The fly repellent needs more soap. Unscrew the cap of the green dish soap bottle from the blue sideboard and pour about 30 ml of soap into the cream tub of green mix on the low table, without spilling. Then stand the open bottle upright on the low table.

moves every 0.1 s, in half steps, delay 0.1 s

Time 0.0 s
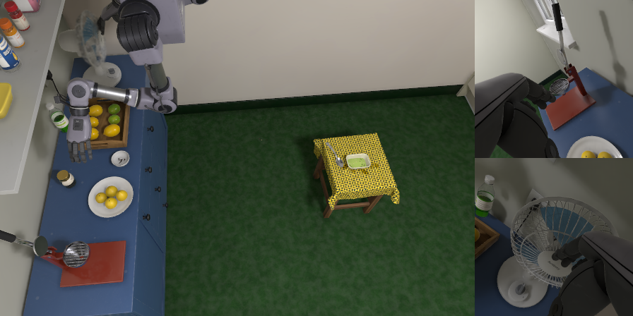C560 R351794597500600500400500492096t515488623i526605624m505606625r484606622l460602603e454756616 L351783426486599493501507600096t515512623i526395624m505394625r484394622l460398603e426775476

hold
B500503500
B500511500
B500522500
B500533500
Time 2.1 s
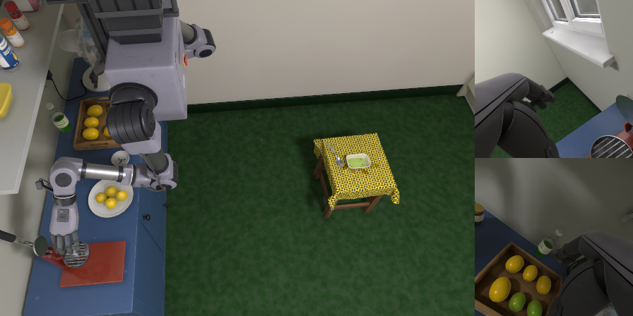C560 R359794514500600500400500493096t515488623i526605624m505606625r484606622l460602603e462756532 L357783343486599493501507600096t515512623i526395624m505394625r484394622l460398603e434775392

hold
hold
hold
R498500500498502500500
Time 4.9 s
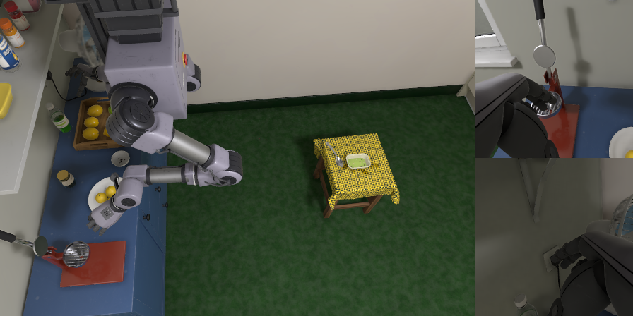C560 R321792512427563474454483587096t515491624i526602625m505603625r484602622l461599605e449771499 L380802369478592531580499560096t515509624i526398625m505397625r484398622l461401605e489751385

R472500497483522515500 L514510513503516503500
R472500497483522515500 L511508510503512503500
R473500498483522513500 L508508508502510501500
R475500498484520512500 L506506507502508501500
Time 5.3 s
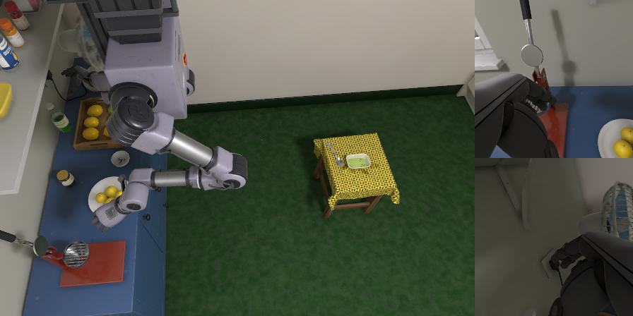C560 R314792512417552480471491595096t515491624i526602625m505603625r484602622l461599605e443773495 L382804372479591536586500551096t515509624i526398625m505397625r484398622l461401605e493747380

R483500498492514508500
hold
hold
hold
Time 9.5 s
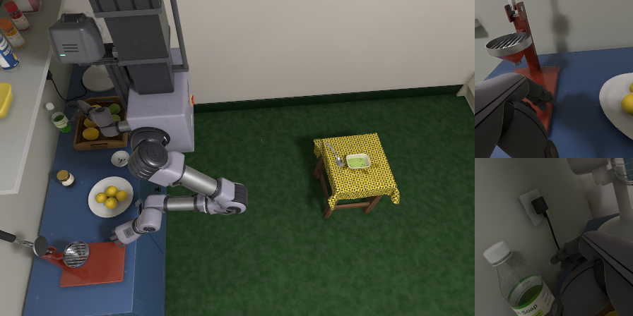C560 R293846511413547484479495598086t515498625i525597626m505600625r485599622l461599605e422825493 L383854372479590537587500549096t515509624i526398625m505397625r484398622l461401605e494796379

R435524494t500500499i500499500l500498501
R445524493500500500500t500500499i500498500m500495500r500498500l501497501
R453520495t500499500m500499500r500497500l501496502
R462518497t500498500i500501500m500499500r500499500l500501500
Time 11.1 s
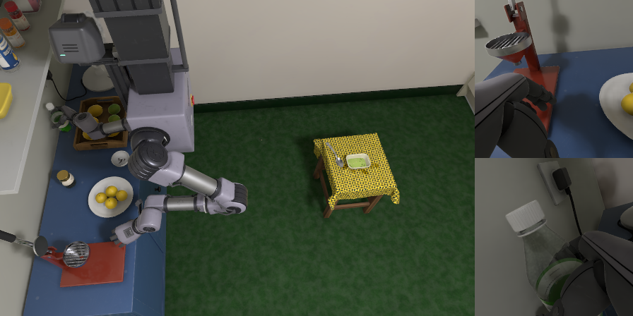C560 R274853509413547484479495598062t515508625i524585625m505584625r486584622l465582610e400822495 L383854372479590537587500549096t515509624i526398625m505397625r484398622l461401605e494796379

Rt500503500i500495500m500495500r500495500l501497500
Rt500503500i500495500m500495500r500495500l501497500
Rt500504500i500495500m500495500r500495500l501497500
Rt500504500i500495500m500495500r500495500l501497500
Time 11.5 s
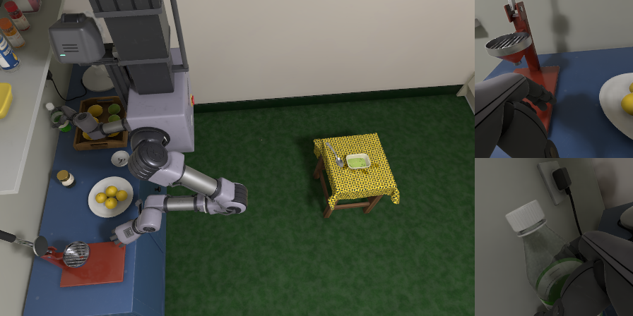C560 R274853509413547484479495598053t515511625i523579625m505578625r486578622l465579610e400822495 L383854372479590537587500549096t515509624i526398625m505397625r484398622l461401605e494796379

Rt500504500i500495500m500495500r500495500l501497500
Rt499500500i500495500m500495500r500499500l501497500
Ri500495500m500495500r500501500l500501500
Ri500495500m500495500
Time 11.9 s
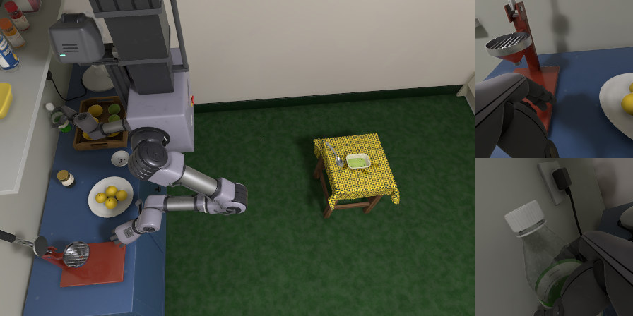C560 R274853509413547484479495598045t515513625i523573625m505571625r487576622l466576610e400822495 L383854372479590537587500549096t515509624i526398625m505397625r484398622l461401605e494796379

Ri500495500m500494500
R500500500i500495500m500499500l500501500
Rt500506499i500498499m500498499r500499500l500501500
Rt501518497i500495498m500496498r500498500
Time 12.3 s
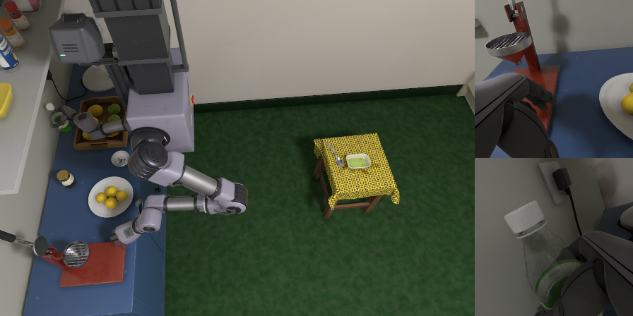C560 R274853509413547484479495598042t515512625i522568625m505568626r487576622l466578610e400822495 L383854372479590537587500549096t515509624i526398625m505397625r484398622l461401605e494796379

Rt502528495i499490497m500492497r500496499
Rt502527494i499488497m500491497r500496499
Rt502525494i499487497m500488496r500495499
Rt502523495
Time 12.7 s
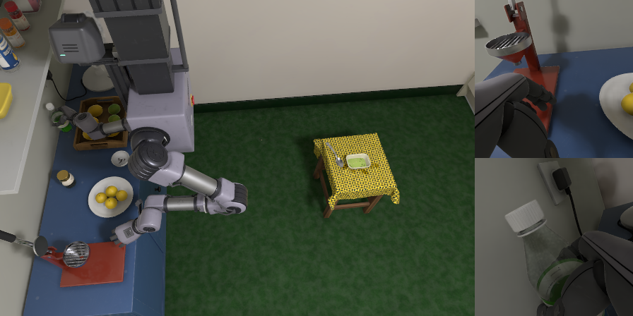C560 R274853509413547483479495598029t515521623i522564624m505567625r487575621l465578610e400822495 L383854372479590537587500549096t515509624i526398625m505397625r484398622l461401605e494796379

Rr500495499
Ri499491498
hold
R500496500
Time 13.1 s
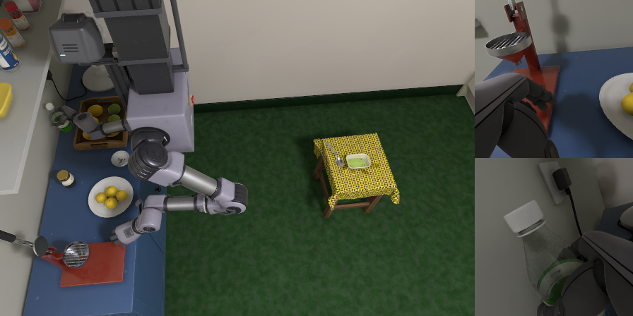C560 R274853509413547483479495598028t515521623i522563624m505565625r487574621l465578610e400822495 L383854372479590537587500549096t515509624i526398625m505397625r484398622l461401605e494796379

R504474501
R509448504
R518428506500496500500
R532422504500490500500
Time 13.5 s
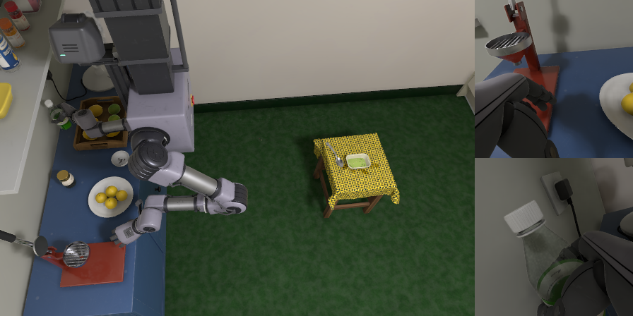C560 R275845510413547483478495597028t515521623i522563624m505565625r487574621l465578610e402823494 L383854372479590537587500549096t515509624i526398625m505397625r484398622l461401605e494796379

R556434501500482500500
R575454496500472500500
R582472492500468500500
R582480492500466500500
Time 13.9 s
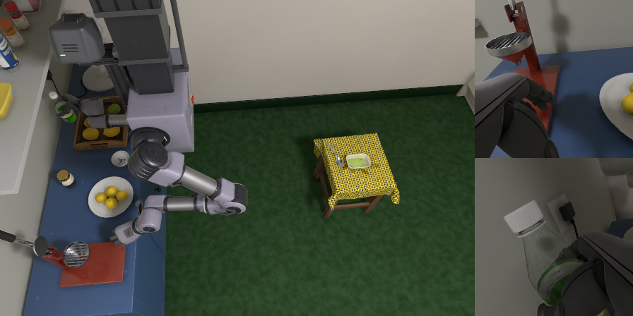C560 R289833509417547469463496593028t515521623i522563624m505565625r487574621l465578610e415824494 L383854372479590537587500549096t515509624i526398625m505397625r484398622l461401605e494796379

R579486493500466502500
R576488491502468501500
R566490492502472500500
R554492493500474498500
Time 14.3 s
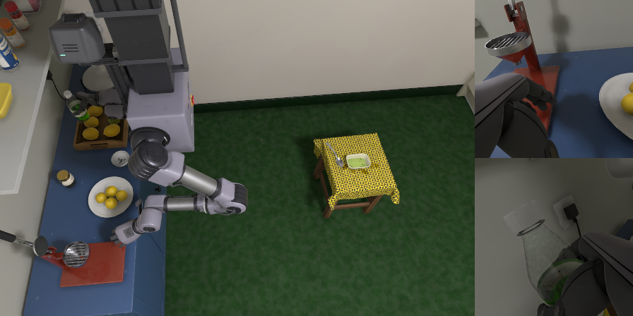C560 R307830506427547450441495581028t515521623i522563624m505565625r487574621l465578610e435824502 L383854372479590537587500549096t515509624i526398625m505397625r484398622l461401605e494796378

R542492494500480500500
R532494496500486500500
R518498498500492500500
hold
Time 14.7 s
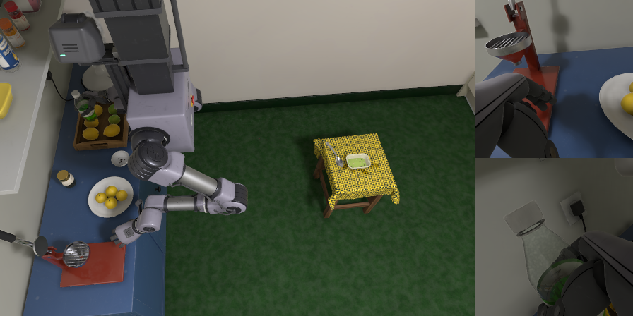C560 R316829504434547441431495572028t515521623i522563624m505565625r487574621l465578610e445820511 L383854372479590537587500549096t515509624i526398625m505397625r484398622l461401605e494796379

hold
R500498500500500498500
hold
hold
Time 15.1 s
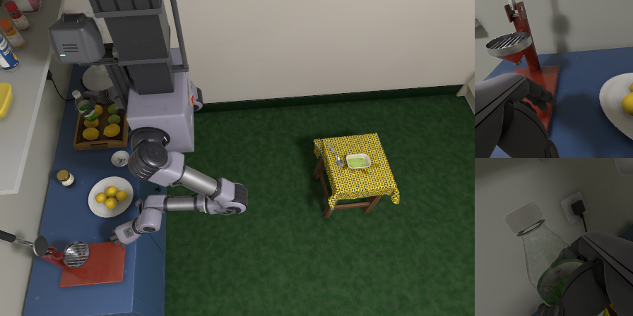C560 R316829504435547440431495572028t515521623i522563624m505565625r487574621l465578610e445820512 L383854372479590537587500549096t515509624i526398625m505397625r484398622l461401605e494796379

hold
hold
R499500502
hold
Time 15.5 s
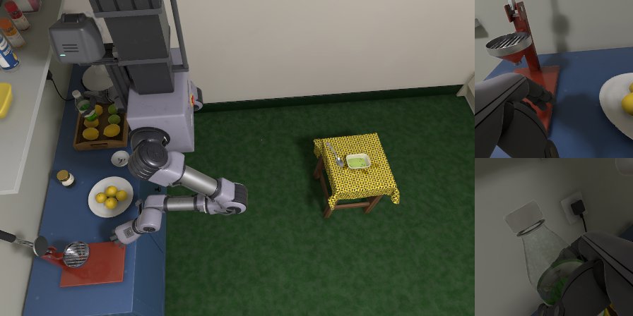C560 R316829504435547440431495572028t515521623i522563624m505565625r487574621l465578610e445820512 L383854372479590537587500549096t515509624i526398625m505397625r484398622l461401605e494796379

hold
hold
hold
B494500501
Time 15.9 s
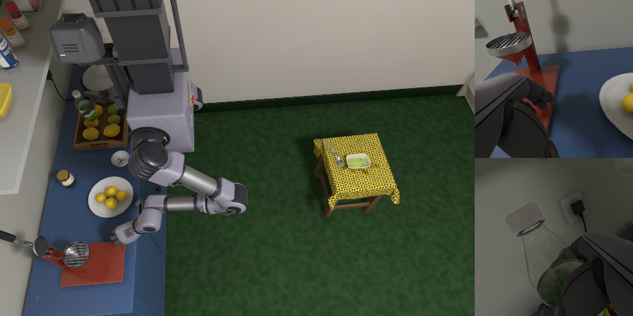C560 R316829505435547440431495572028t515521623i522563624m505565625r487574621l465578610e445820513 L383854372479590537587500549096t515509624i526398625m505397625r484398622l461401605e494796379

B484500504
R504500501 B472500507
B462500509
B453501511
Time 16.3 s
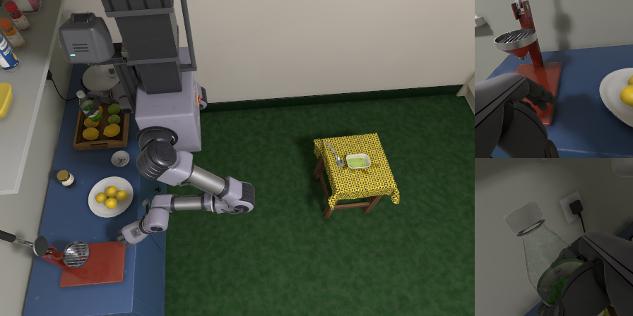C560 R323829504436547439430495571028t515521623i522563624m505565625r487574621l465578610e451820513 L392854372479590537586500550096t515509624i526398625m505397625r484398622l461401605e501796380

B445501514
Ri500492498 B441501515
B437500515
B434500516
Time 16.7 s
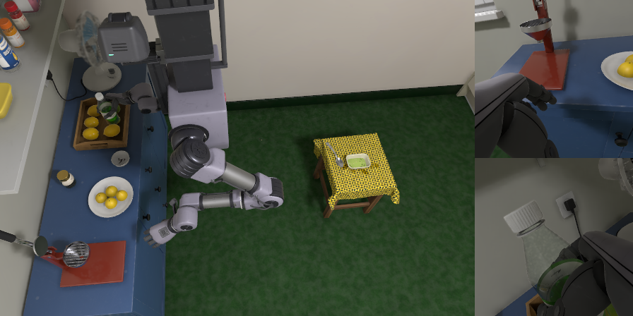C560 R345829500438547437427495568028t515521623i522563624m505565625r487574621l465578610e471820515 L419854372477590536584500554096t515509624i526398625m505397625r484398622l461401605e526796384

B434500516
B437501515
B442501514
B449501513
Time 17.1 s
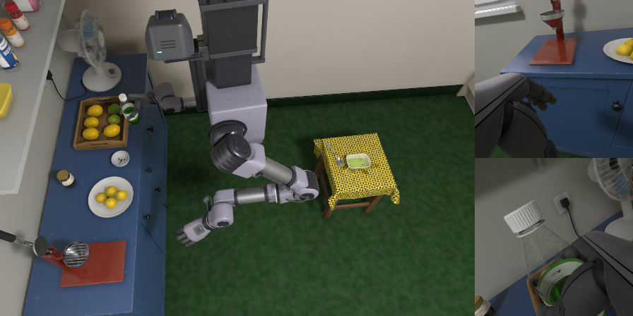C560 R371829498441547434424496564028t515521623i522563623m505565625r487574621l465578610e496820519 L452854374476591535582500558096t515509624i526398625m505397625r484398622l461401605e557796391

B457500511
B466500508
B477500506
B488501503
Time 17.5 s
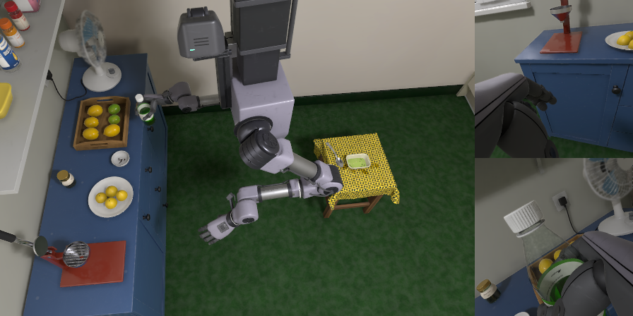C560 R387829498443547432422496562028t515521623i522563623m505565625r487574621l465578610e513820523 L472854376475590534580500560096t515509624i526398625m505397625r484398622l461401605e579796396

B497501502
B500500503
B500500507
B499501511
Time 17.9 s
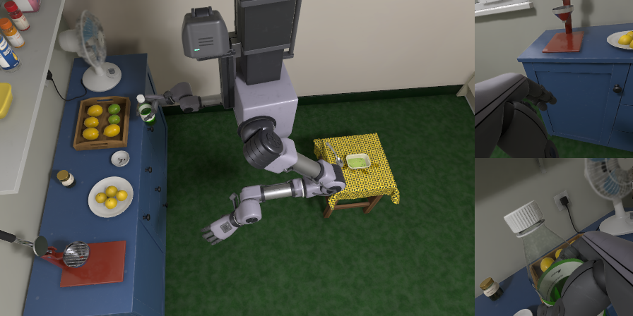C560 R388829497444547432421495561028t515521623i522563623m505565625r487574621l465578610e515820523 L473854375474590534579500561096t515509624i526398625m505397625r484398622l461401605e582796397

B498501515
B497501518
Ri500493499m500490496r500495499 B497502522
B497502526
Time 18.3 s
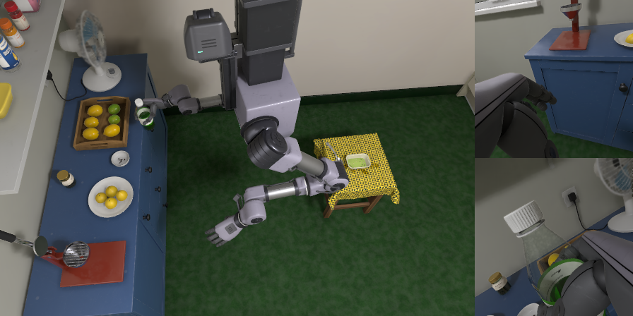C560 R387829490447547429418495557028t515521623i522563623m505565625r487574621l465578610e513820523 L478854373472590532576500565096t515509624i526398625m505397625r484398622l461401605e585796400

B497502529
B497502532
B496503536
B496503540
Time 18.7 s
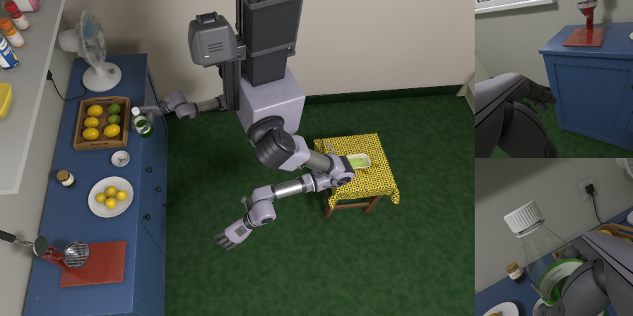C560 R385829477454547424413495550028t515521623i522564624m505565625r487573621l465578610e508820522 L487854369470590530570500572096t515509624i526398625m505397625r484398622l461401605e591796406

B495503543
B495503546
B495503549
B494503552
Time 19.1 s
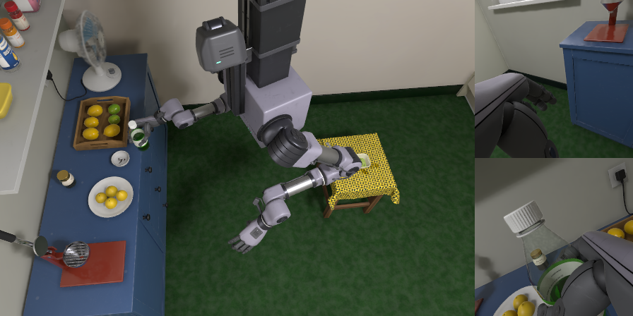C560 R385829459465547419407495538028t515521623i522564624m505565625r487573621l465578610e501820519 L501854366466590525559500580096t515509624i526398625m505397625r484398622l461401605e598796415

B494504555
B494504559
B494504560
B493504563
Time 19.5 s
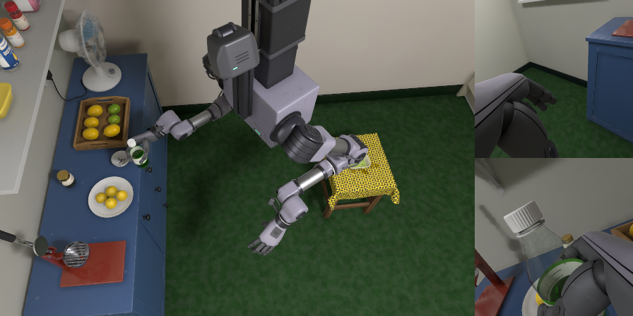C560 R389829435479547414402495521028t515521623i522564624m505565625r487573621l465578610e493820515 L519854363462590519545500589096t515509624i526398625m505397625r484398622l461401605e606796428

B492505566
B492505569
B492505571
B492505573
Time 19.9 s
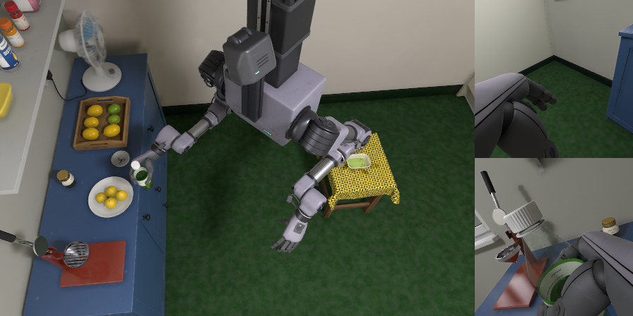C560 R399829409497547412400495501028t515521623i522564624m505565625r487573621l465578610e485820508 L540854365459590511526500597096t515509624i526398625m505397625r484398622l461401605e613796446

B492505576
B492505578
B492505577
B491505578
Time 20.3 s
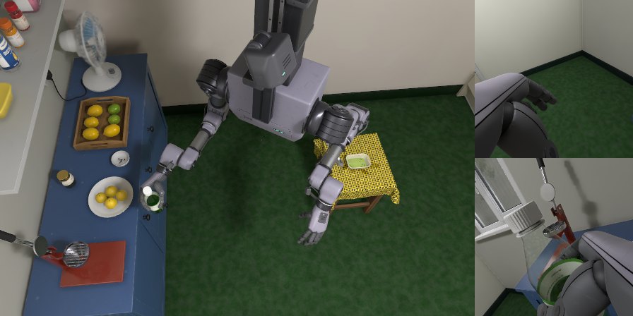C560 R416829382517547413403495478028t515521623i522564624m505565625r487573621l465578610e476820498 L564854372457590501503500600096t515509624i526398625m505397625r484398622l461401605e616796467

B491505581
B491505583
B491506584
B491506584
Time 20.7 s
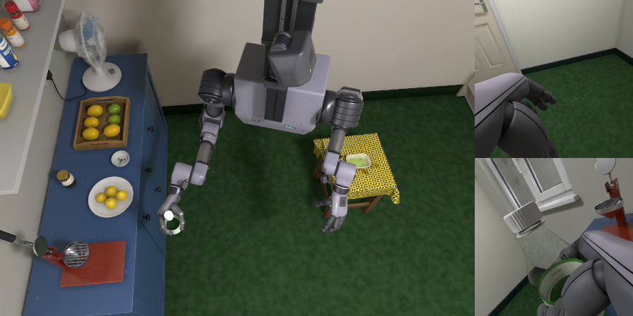C560 R440829358538547420411495454028t515521623i522564624m505565625r487573621l465578610e470820486 L586854385458590491478500597096t515509624i526398625m505397625r484398622l461401605e613796490

B491506585
B490505587
B490505586
B491506586
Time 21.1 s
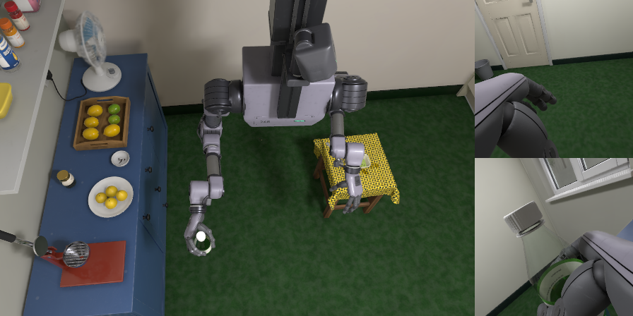C560 R472829341558547433426495433028t515521623i522564624m505565625r487573621l465578610e468820472 L606854404462590480453500588096t515509624i526398625m505397625r484398622l461401605e604796513

B491506588
B490506586
B490506588
B491505586
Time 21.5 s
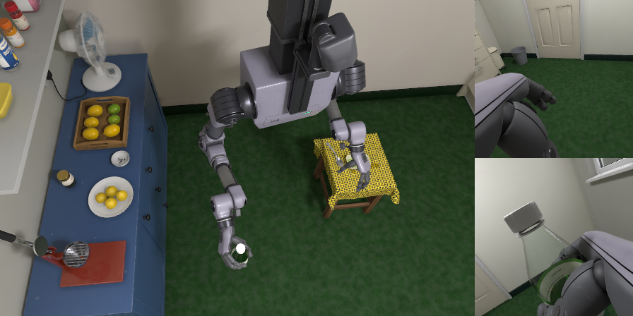C560 R508829332573547451447495416028t515521623i522564624m505565625r487573621l465578610e469820457 L620854429469590471431500573096t515509624i526398625m505397625r484398622l461401605e590796533

B491505587
B490506586
B490506585
Ri500492498m500490495r499495499 B491506585
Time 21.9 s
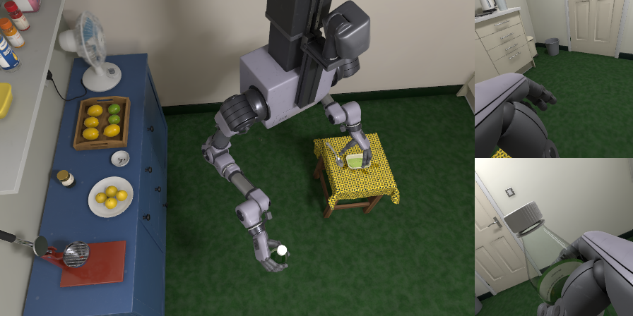C560 R544829333584547472471495405028t515521623i522564624m505565625r487573621l465578610e473820444 L627854456478590464415500552096t515509624i526398625m505397625r484398622l461401605e571796548

Rt503522496i500492498r499495499 B491505582
B491505581
B491505581
B491505579
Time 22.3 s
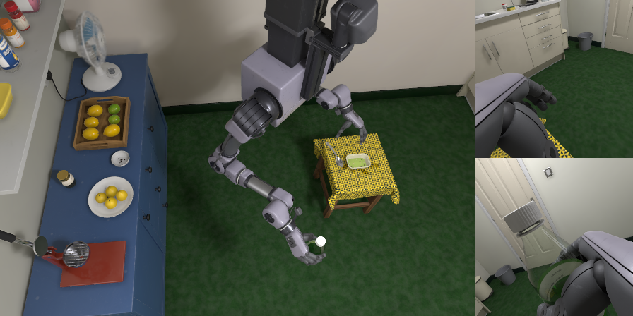C560 R577829342588547494495495400028t515521623i522563624m505564625r487573621l465578610e481820432 L627854482487590459404500529096t515509624i526398625m505397625r484398622l461401605e549796558

B492505576
B492505575
B492505574
B492505570
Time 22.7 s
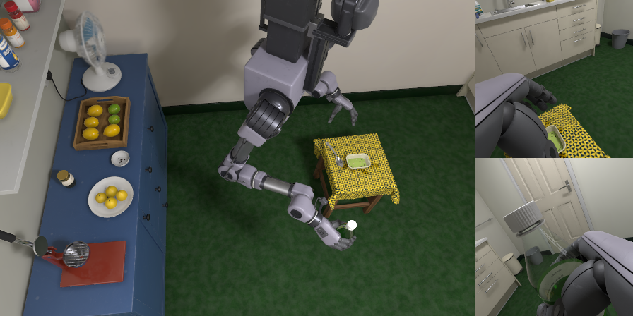C560 R605829359587547515519495402028t515521623i522563624m505564625r487573621l465578610e491820423 L621854506497590457400500506096t515509624i526398625m505397625r484398622l461401605e527796561

B493505568
B493504566
B493504563
B493504561
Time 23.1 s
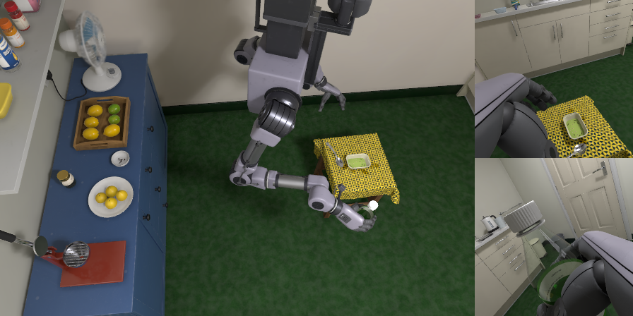C560 R626829378582547532539495408028t515521623i522563624m505564625r487573621l465578610e501820418 L611854526506590458401500485096t515509624i526398625m505397625r484398622l461401605e507796560

B494504560
B494504556
B494504552
B495503549
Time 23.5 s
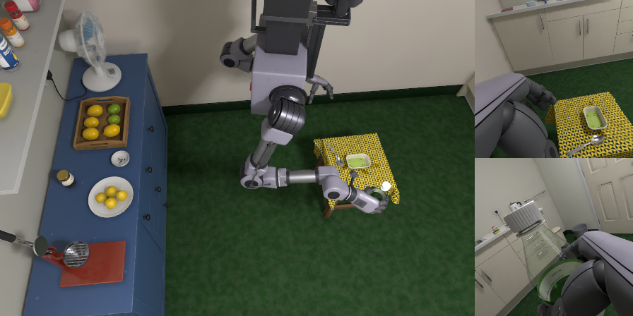C560 R641829398575547546554495416028t515521623i522563624m505564625r487573621l465578610e511820415 L599854541514590460405500468096t515509624i526398625m505397625r484398622l461401605e491796556

Ri500493499r499495499 B495503548
B496503543
B496503539
B496503537
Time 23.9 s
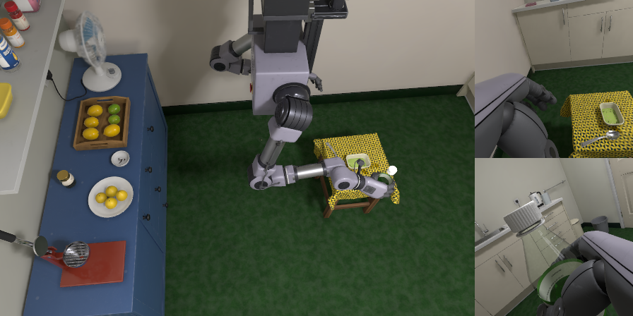C560 R649829415568547556566495425029t515521623i522564624m505564625r487573621l465578610e519820414 L588854551519590462411500455096t515509624i526398625m505397625r484398622l461401605e478796550

B496502533
B497502529
B497502526
Ri500492498r499496499 B498502523
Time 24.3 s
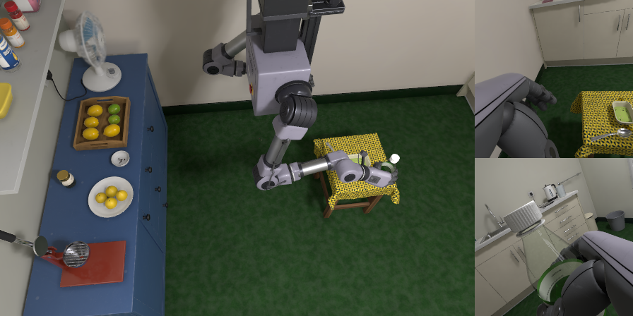C560 R654829428562547563573495432029t515521623i522564624m505564625r487573621l465578610e524820413 L580854557523590464416500446096t515509624i526398625m505397625r484398622l461401605e470796545

Ri500492498r499496499 B498501520
Ri500492498r499496499 B498501515
Ri500493499r499496499 B499501511
Ri500493499r499496499 B499501508
